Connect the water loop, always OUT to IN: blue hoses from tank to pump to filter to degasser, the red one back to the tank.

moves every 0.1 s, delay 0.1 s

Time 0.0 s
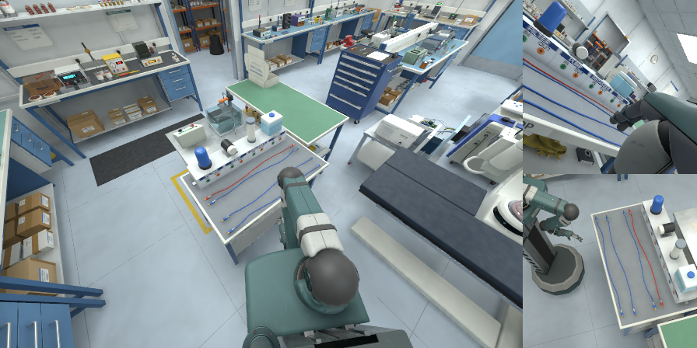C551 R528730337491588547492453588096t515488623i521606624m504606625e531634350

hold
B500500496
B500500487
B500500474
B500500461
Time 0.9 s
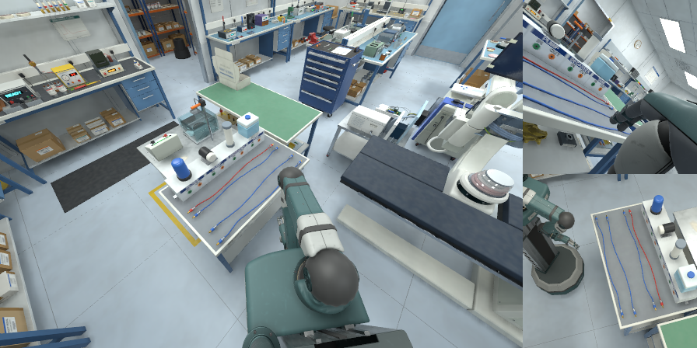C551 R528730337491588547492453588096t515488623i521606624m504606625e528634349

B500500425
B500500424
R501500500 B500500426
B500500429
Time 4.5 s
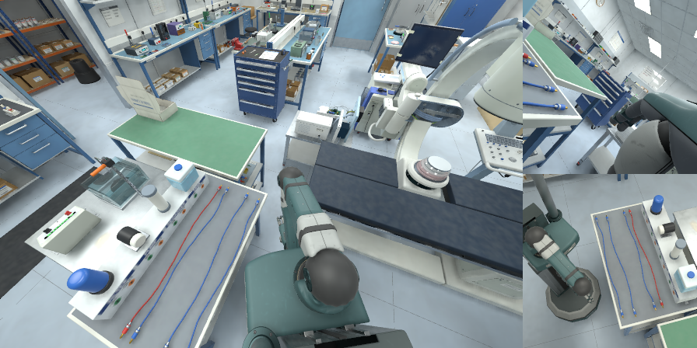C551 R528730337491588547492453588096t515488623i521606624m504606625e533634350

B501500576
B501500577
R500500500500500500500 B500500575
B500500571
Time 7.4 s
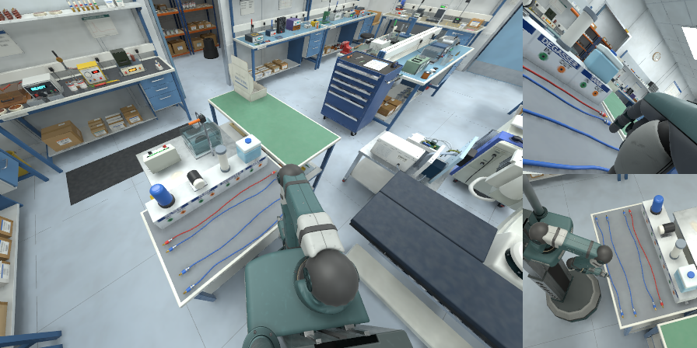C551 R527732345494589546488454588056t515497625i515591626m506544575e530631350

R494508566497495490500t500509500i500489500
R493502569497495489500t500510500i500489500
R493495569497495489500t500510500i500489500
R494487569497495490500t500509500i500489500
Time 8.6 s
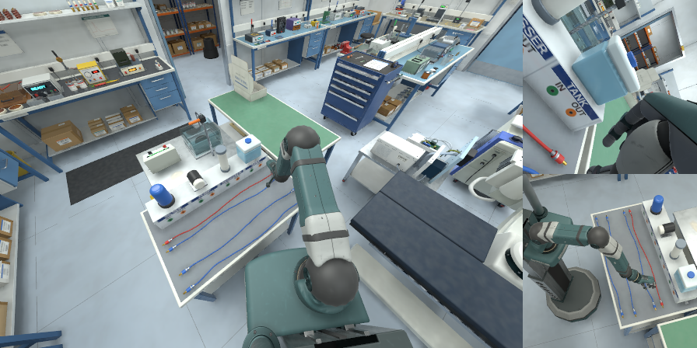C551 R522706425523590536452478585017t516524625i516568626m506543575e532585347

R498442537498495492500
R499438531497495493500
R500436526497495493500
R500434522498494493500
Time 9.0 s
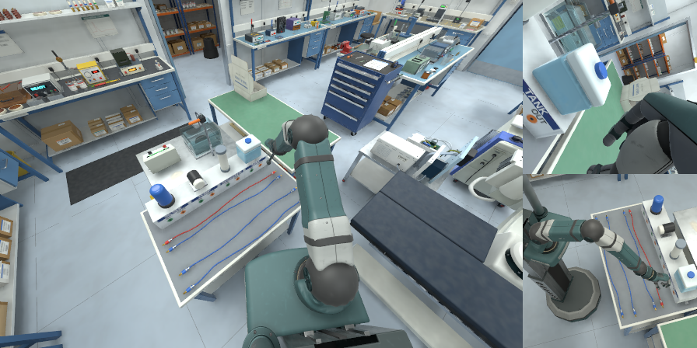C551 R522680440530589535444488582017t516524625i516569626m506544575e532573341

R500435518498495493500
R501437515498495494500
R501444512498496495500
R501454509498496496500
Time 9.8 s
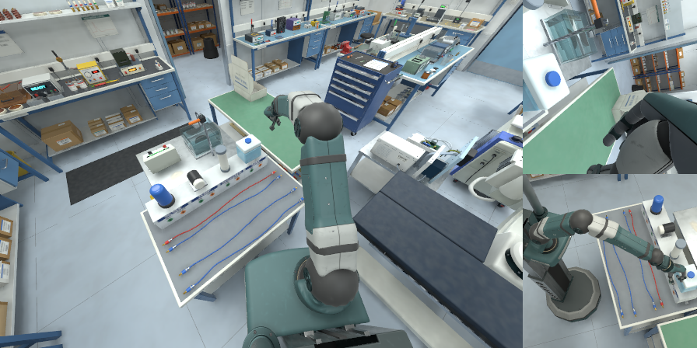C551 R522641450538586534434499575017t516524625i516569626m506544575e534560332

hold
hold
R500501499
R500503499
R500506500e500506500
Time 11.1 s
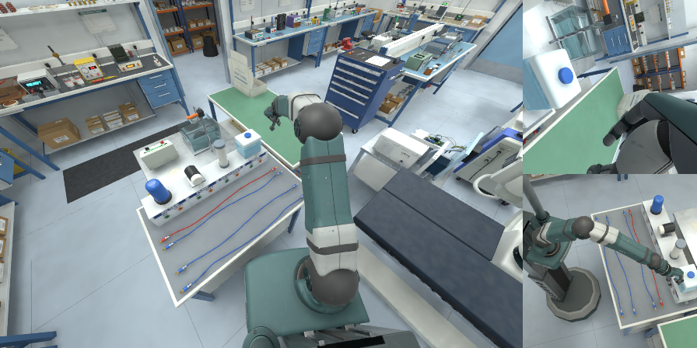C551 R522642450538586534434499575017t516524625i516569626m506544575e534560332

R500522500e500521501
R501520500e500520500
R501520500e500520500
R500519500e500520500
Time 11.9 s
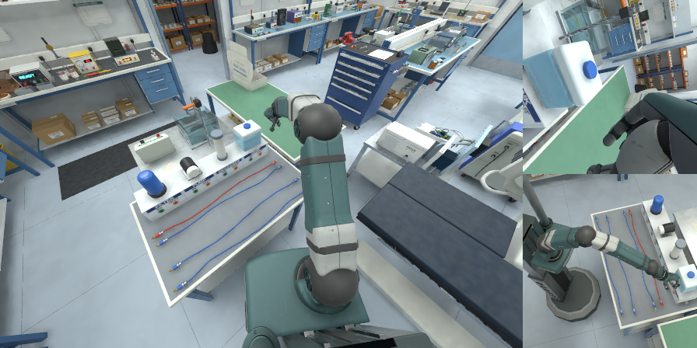C551 R522643450539586534434499575017t516524625i516569626m506544575e534560332

R500520500e500520500
R500520500e500520500
R500520500e500520500
R500521499e500520500
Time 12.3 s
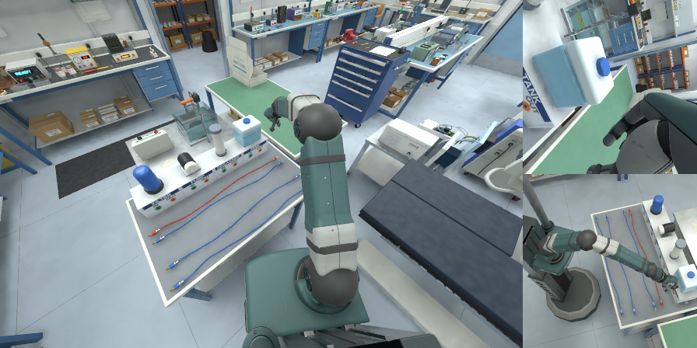C551 R522643450538586534434499575017t516524625i516569626m506544575e534560332

R500520500e500520500
R500519500e500520500
R500520500e500520500
R500520500e500520500
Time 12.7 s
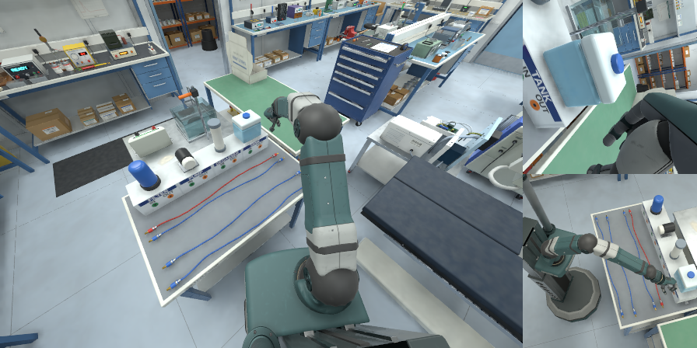C551 R522643450538586534434499575017t516524625i516569626m506544575e534560332

R500519500e500520500
R500519500e500520500
R501519500e500520500
R501521500e500521500
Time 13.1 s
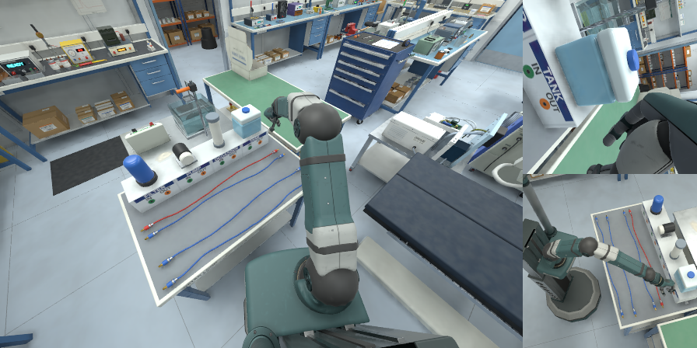C551 R522643450538586534434499575017t516524625i516569626m506544575e534560332

R500521500e500521500
R500521500e500521500
R500521500e500521500
R500520500e500521500
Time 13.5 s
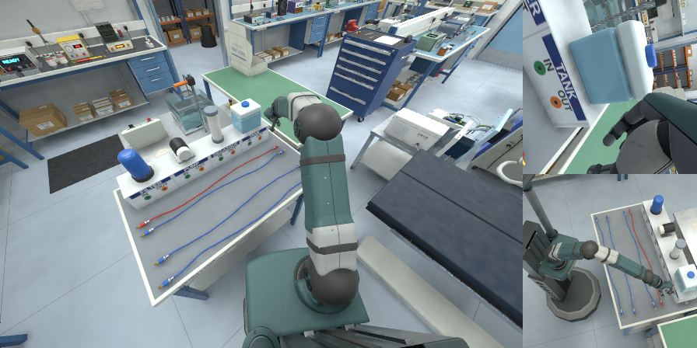C551 R522643450538586534434499575017t516524625i516569626m506544575e534560332

R500521500e500521500
R500521500e500521500
R500521499e500521500
R500521500e500521500
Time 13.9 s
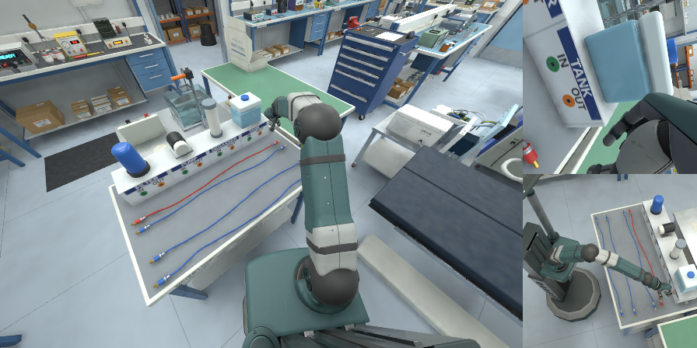C551 R522643450538586534434499575017t516524625i516569626m506544575e534560332

R500520500e500521500
R500521500e500521500
R500521500e500521500
R500520500e500521500
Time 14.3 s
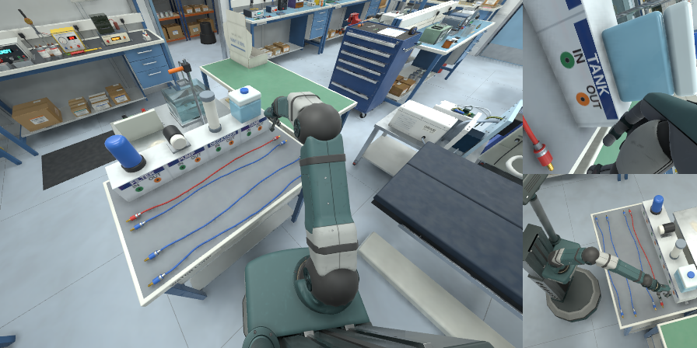C551 R522643450538586534434499575017t516524625i516569626m506544575e534560332

R500520500e500521500
R500519500e500521500
R500517500e500520499
R500514500e500517499
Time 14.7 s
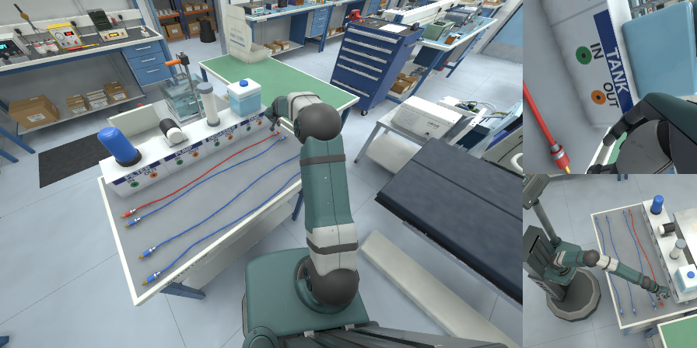C551 R522642450538586534434499575017t516524625i516569626m506544575e534560332

R501510500e500512499
R501507500e500507500
R500504500e500504500
hold
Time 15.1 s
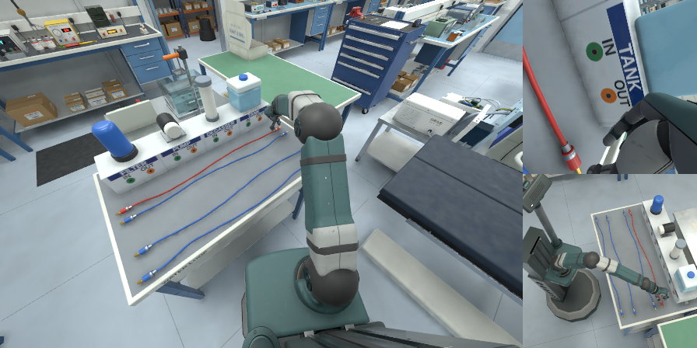C551 R522641450539586534434499575017t516524625i516569626m506544575e534560332

hold
hold
R503511501
R505521502500500499500
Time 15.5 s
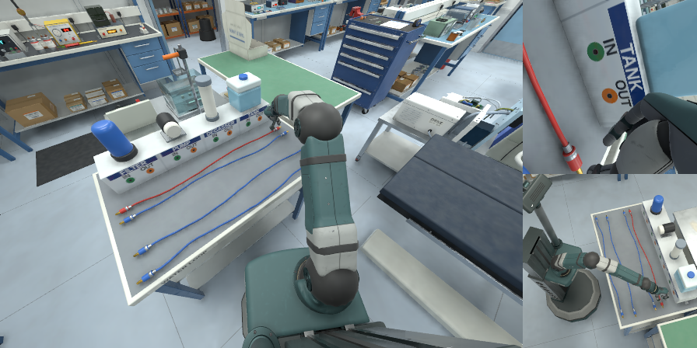C551 R522641450538586535434499575017t516524625i516569626m506544575e534560332

R505524502
R504521502
R503517502
R503513502t500507500i500494500
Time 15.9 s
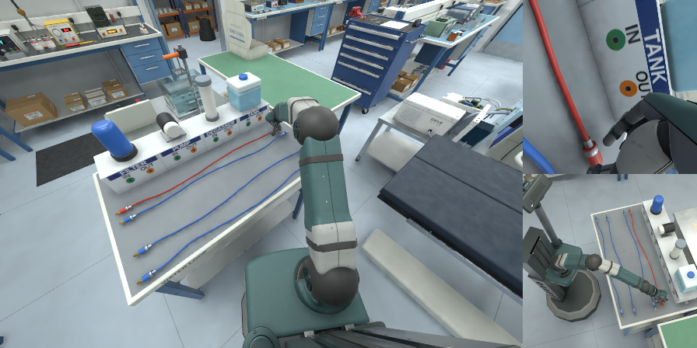C551 R524650451539585534434500575017t516524625i516569626m506544575e534564335

R502508501500500500500
Ri500493500
Rt499506500i500493500
Rt499505500i500493500
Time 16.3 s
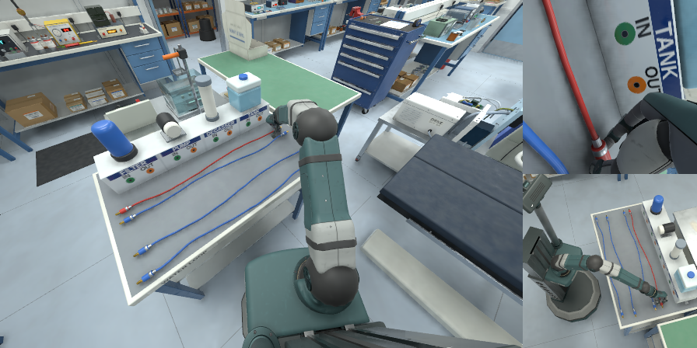C551 R525653452540585534434500575007t516531625i516563626m506543575e534565336

Rt500502499i500497499
R500501500t502514495i503484494m500500498
R500501500t503528488i505472487m500500497
Rt505537482i507465481
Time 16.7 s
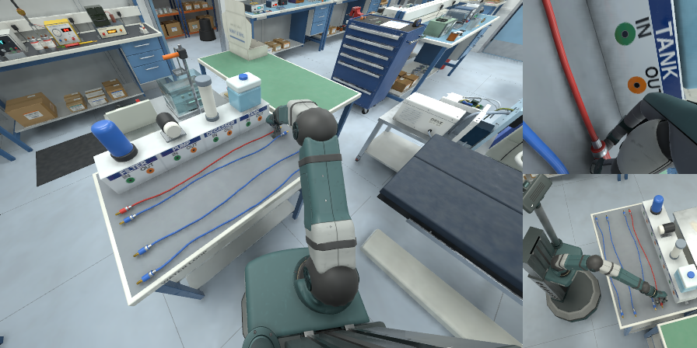C551 R525654452540585534434500575005t515532625i516560626m506544574e534565336

Rm500500497
Ri506464480m500500497
R500501500m500500497
R500502500m500500497
hold
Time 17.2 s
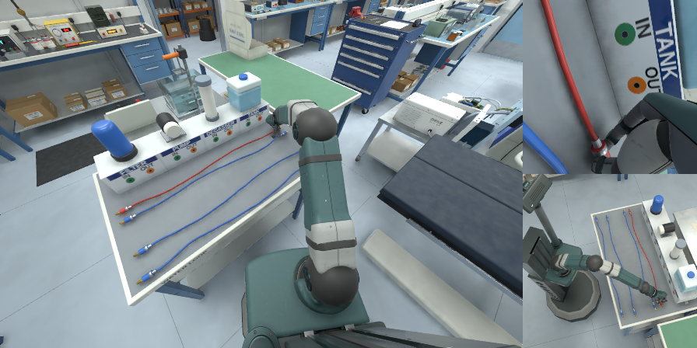C551 R525653452540585534434500575003t515534624i516559626m506544570e534565336

Rm500500497
hold
Rm500500497
R500500500499499499500
R499489498498495495500m500500497
R497479495497490491500
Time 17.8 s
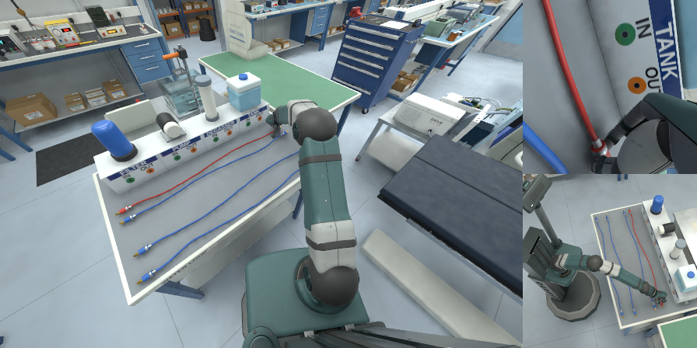C551 R525653452540585534434501575003t515534624i516560626m506544565e534565336

R496477492497485486500
R495483491496481483500
R495490491495479482500
R495492491496478482500
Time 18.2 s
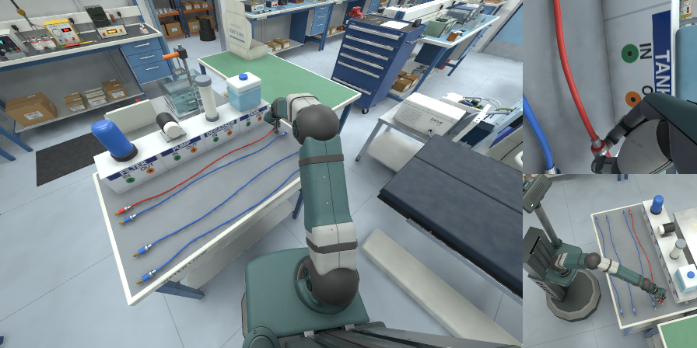C551 R524645449548578540422518559003t515534624i516560626m506544563e533561333

R494494490496477482500
R494496489495477483500
R493497490495477484500
R491497490496476484500
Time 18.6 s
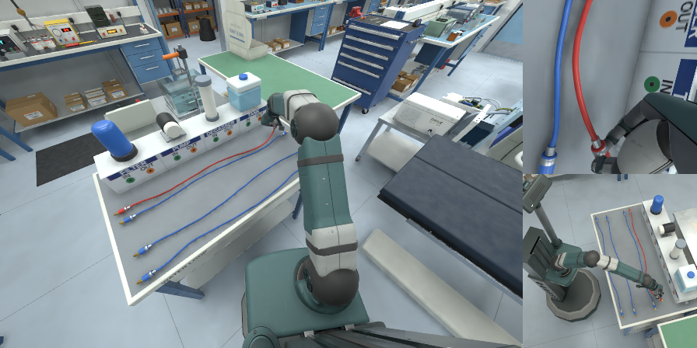C551 R521642445552567552415544529003t515534624i516560626m506544563e531559331

R488498489496476485500
R487500488496476485500t506535483m500501500
R484501488496475486500
R481501489495475487500
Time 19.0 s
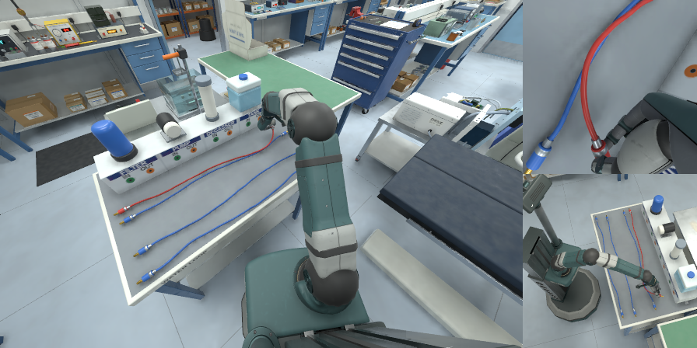C551 R516641441545559566423564496003t515534624i516560626m506544563e529558329

R477503489495475487500
R474505490496475488500
R471507494497478491500
R469508500497482493500
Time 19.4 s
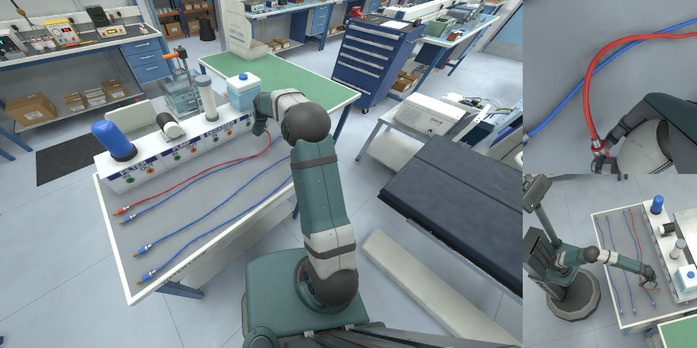C551 R506642437529557577444575465003t515534624i516560626m506545563e525558328

R472507509498489496500
R478504515499496499500
R488502512
hold
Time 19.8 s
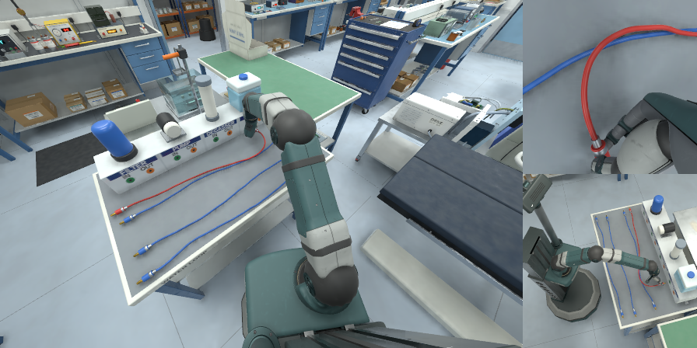C551 R494645440518558579456577454003t515534624i516560626m506545563e520565333

hold
hold
R497499503500502501500
R494499507500503502500
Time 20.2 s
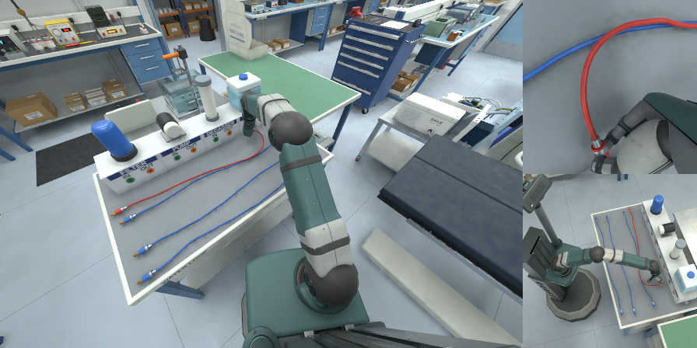C551 R493645441518558579456577454003t515534624i516560626m506545563e520566334

R494500507
R496500506
R497499504
R496500504
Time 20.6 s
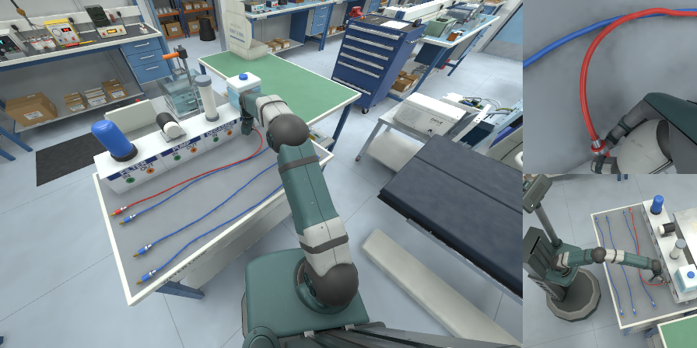C551 R491645444520558579453576455003t515534624i516560626m506545563e518569336

hold
hold
hold
hold
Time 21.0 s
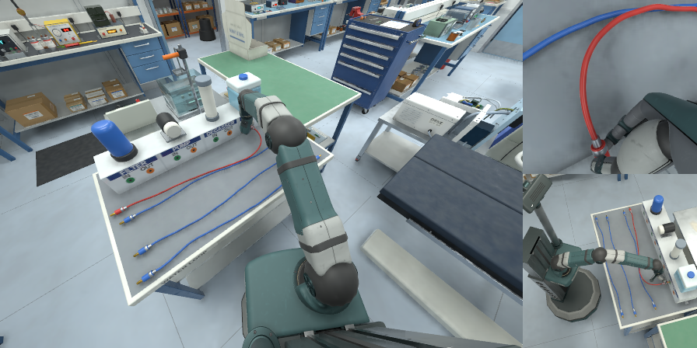C551 R490645445520558579453576455003t516534624i516559626m506545563e518571336

R498499502498501500500
R497499504497501499500
R496500506497500499500
R495499506499500500500
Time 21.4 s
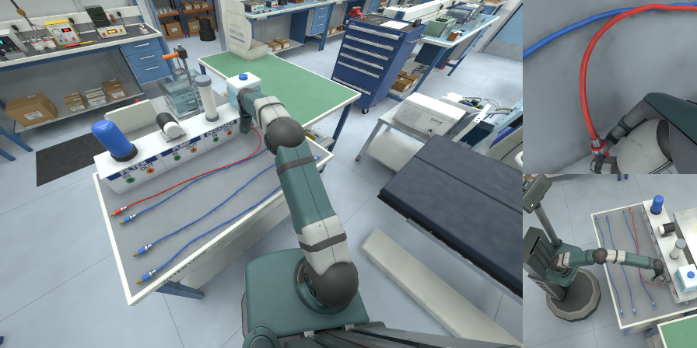C551 R489645445520560577453575454003t517534624i516559626m506545563e517573338

R496500505
hold
hold
hold
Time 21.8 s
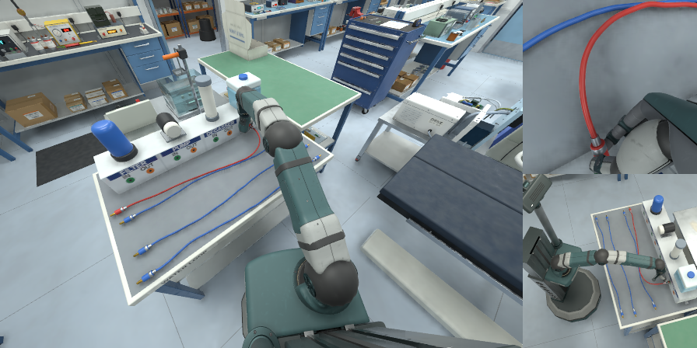C551 R488645447521561577453575453003t517534624i516559626m506545563e516577339

R500500501t503527489i505472487
R500501500t501510497i501490497
Rt500499500i500501500
R501500499t500497500i501503500
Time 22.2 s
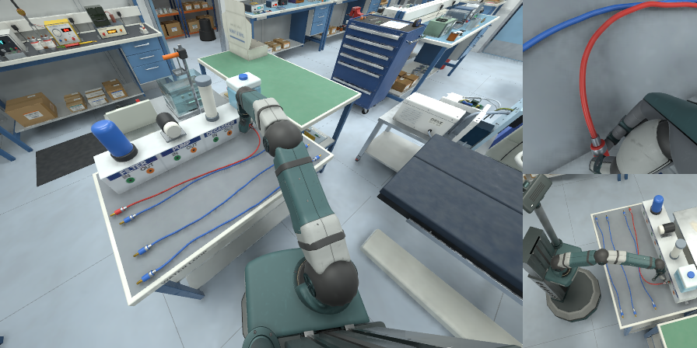C551 R488645446521561577453575453005t518533624i516560626m506545563e516576339

R503501497502498500500t500495500i500505500
R505501494505495500500t499493499i500507499m500498503
R508501491509491499500t498494500m500497505
R510502489511489498500t498499500i499501500m500499507
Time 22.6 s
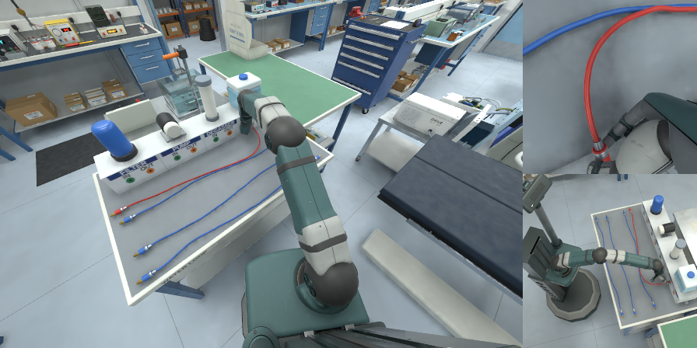C551 R489645445517556581456578455013t517527624i516566625m506544565e518572337

R509502490511489497500t498502500i499498500m500500506
R506501492510490497500t499506500i499496500m500501507
R503501496507493498500t500505500i500495500
R501500499503497499500t500504500i500495500
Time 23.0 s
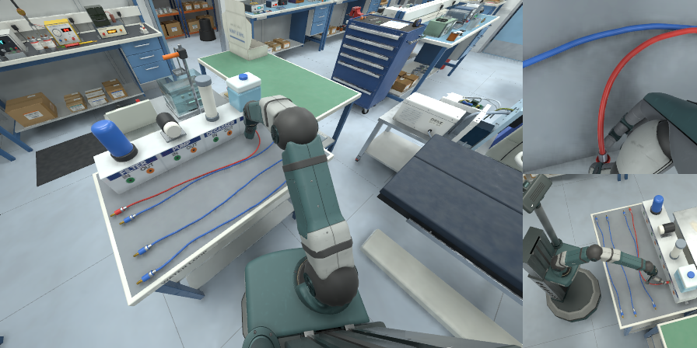C551 R492646442506544590465585461012t515528624i515566625m507543572e521561330

Rt500504500i501495500
Rt500504500i501494500
Rt500504500i501495500
R500501500t500504500i501495500
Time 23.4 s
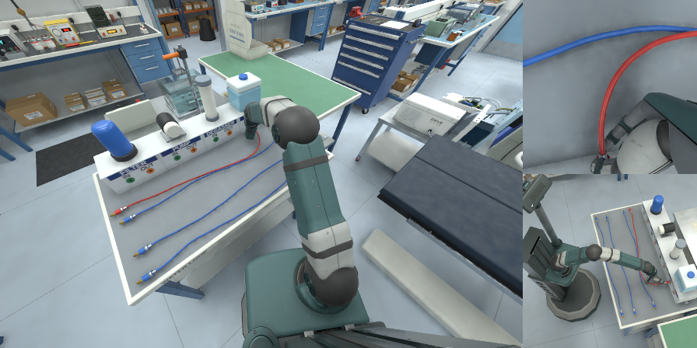C551 R492645442504541591467587462003t515534624i516559626m507543575e521560329

Rt500504500i500500499
Rt500504499i500494498m500500499
Rt501514495i502484494m500500497
Rt502523490i504474489
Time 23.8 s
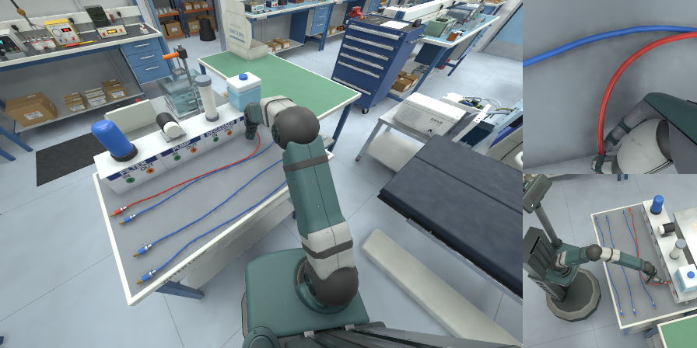C551 R492646442504541591467587462000t516536624i516558625m507543574e521560329

Rt503527488i506472487m500500497
Rm500500497
R500500500t502527488m500500497
R499499501i506473486m500500497
R498499502t503528487m500500497
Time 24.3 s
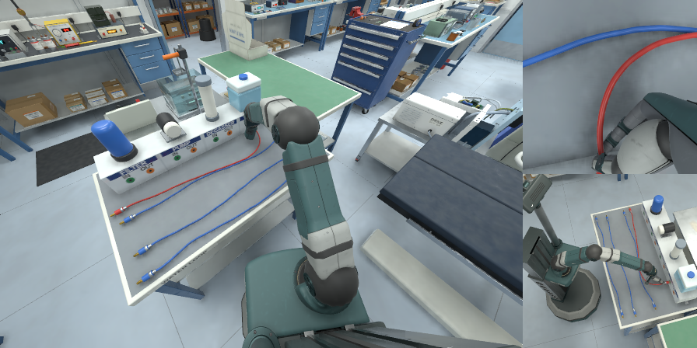C551 R492646442504541591467587462000t516536624i516555625m507543570e521560330

R497499504
R496499507m500500497
R494498510
R493497511t502527488m500500497
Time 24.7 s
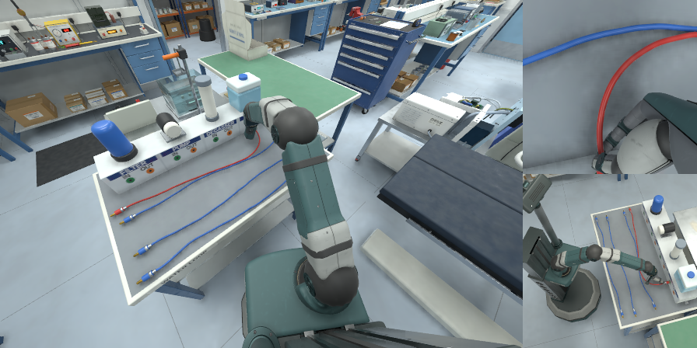C551 R492646443504542591467586462000t516537624i516555625m507544567e521561330

R492497511501499500500
R492497511
R494497510m500501498
hold
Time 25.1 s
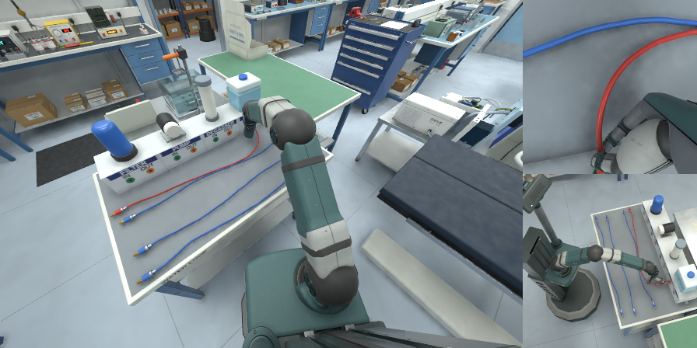C551 R490645444504542590467586461000t518538624i516556625m507544564e520563332

hold
R498499505t500523490i505474488m500500501
R501500500t498512495i502486494m500499505
R501501499t497495500i500504499m500499510
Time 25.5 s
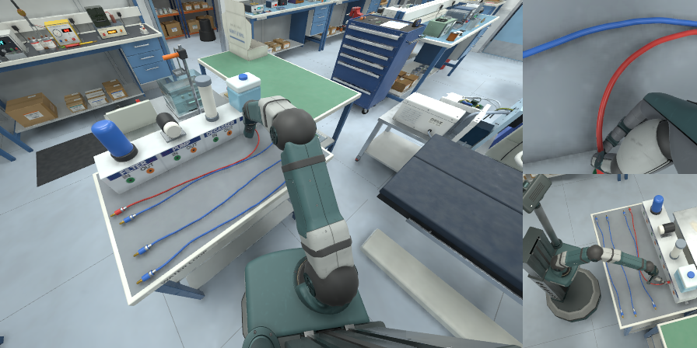C551 R491645444504542591467586461000t518538624i516556626m507545563e520563331

R501500499t497493501i499506500m499500507
R501499498t497486501i499514500m500500503
R499496494t498487500m500500502
R493489482500501502500t500493500i500507500m500500502
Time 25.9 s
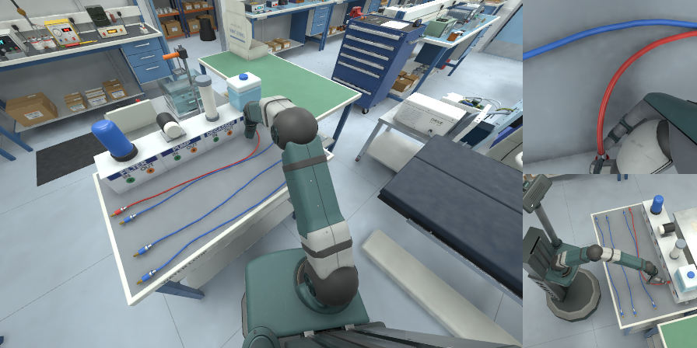C551 R491645443504541591467587462012t515528625i515565625m506544571e521561330

R486481469499503504500t500499500i500501500
R477477458498507508500m500500502
R469480452496510511500
R464484450495513513500
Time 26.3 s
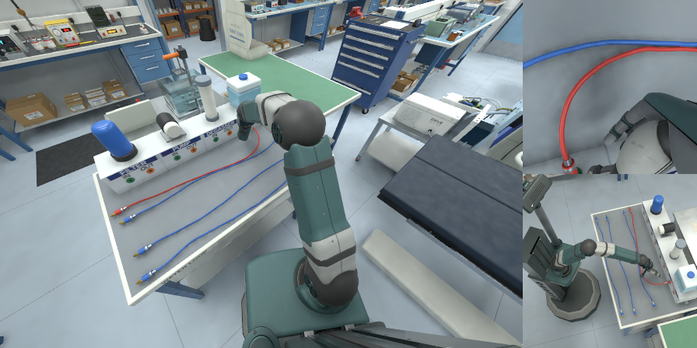C551 R484637428506543590457583464017t515524624i515569625m506544573e520552321

R460487450494515515500
R457489452493517517500
R454492454491519519500
R452494455490521520500
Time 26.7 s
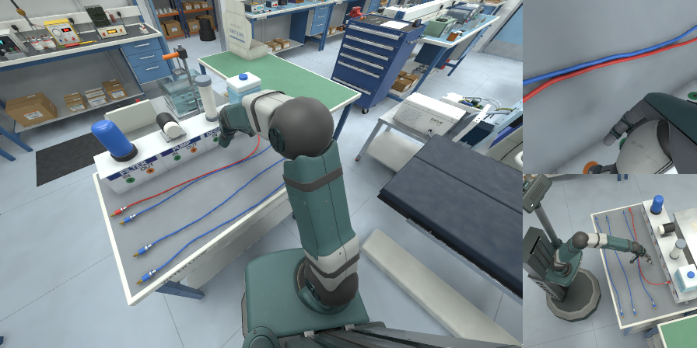C551 R467632407515553583431566470017t515524625i515569625m507543574e518544308

R452495457489522521500
R452496460488522520500
R452497462487522520500
R452498463486522520500
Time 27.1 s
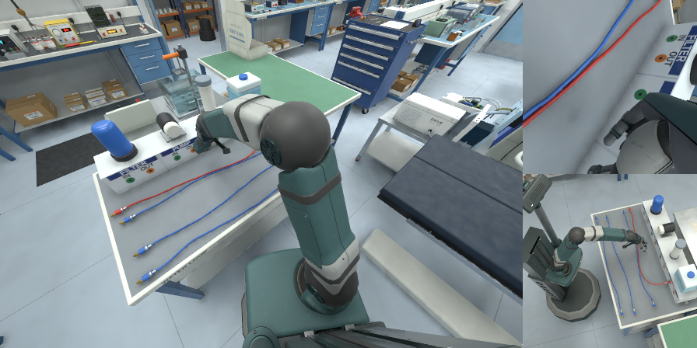C551 R448631390521572567408538488017t515525625i515569625m507543574e514541301

R454499464485522520500
R455499465485522519500
R456499466484521519500
R457500467484521518500
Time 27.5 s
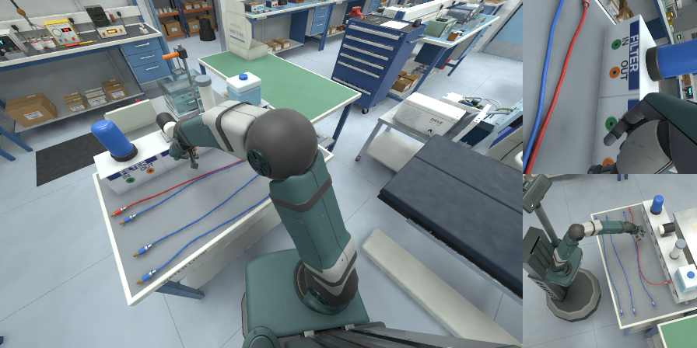C551 R428631374515589543402510515017t515525625i515569625m507543574e509542298

R458501468483521518500
R458502468483521518500
R458502468482520518500
R458504468481520517500
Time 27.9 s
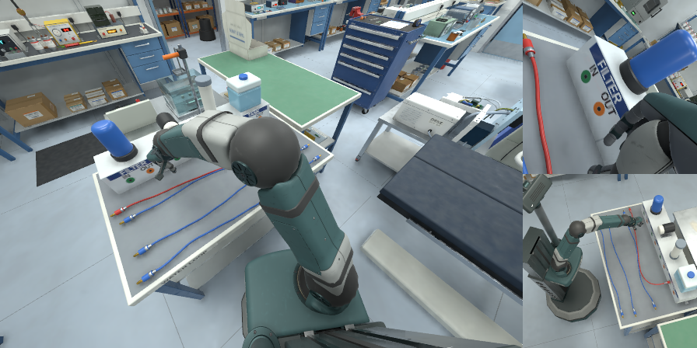C551 R410632360499599516411492544017t515525625i515569625m507543574e504544296

R458506468480520517500
R458509468480519516500
R459512468480519516500
R460517469480517515500
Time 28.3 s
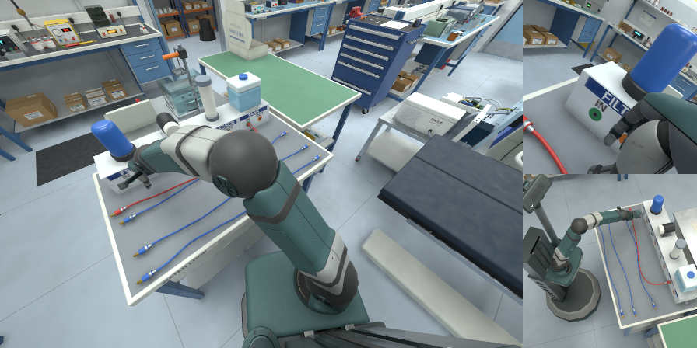C551 R391635346476597490430490571017t515525625i515569625m507543574e496548294

R463521471481515513500
R472524478486510509500
R481523485492506505500
R491515492496503503500
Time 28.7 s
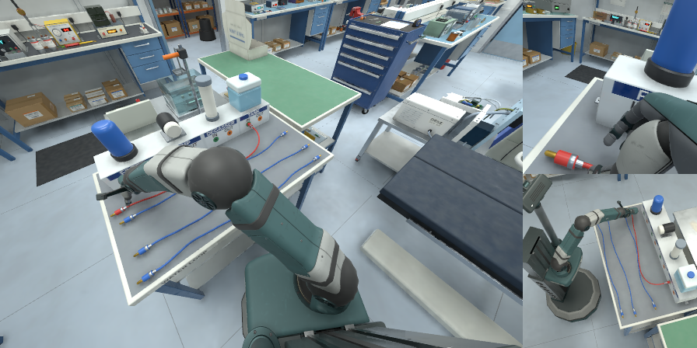C551 R376644335458587475446498584017t515525625i515569625m507543574e487555293

hold
hold
hold
R491507494500499500500
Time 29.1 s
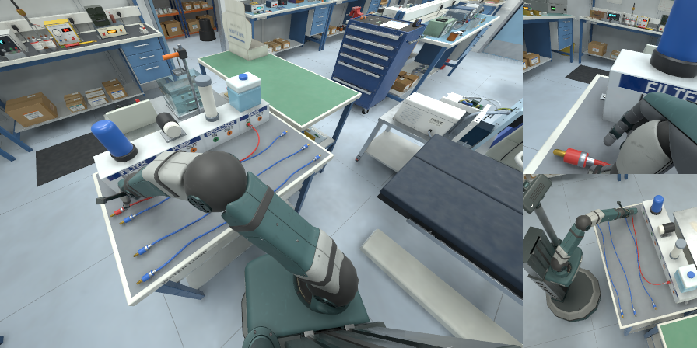C551 R374646333456586474448499585017t515525625i515569625m507543574e484557293

R483515487499498500500
R483517487499498501500
R487513491499499501500t500505500i500496500
R493508495
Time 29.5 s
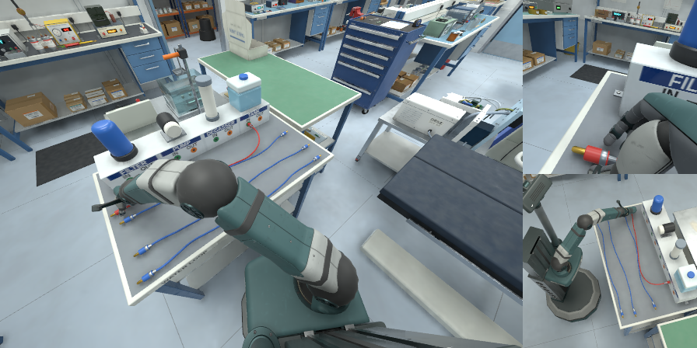C551 R369652329456585472446500584017t515525625i515569625m507543574e480562293

Rt500505500i500495500
Rt500505500i500495500
Rt500504500i500495500
Rt500505500i500495500
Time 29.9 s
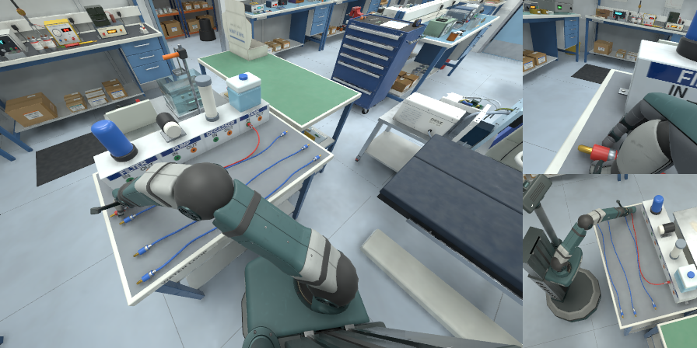C551 R367653328456585471446500584008t515531625i515563625m507543574e478564293

Rt500502500i500499500
Rt501513496i502487496m500500499
Rt503526489i505474489m500500497
Rt504535482i507465481
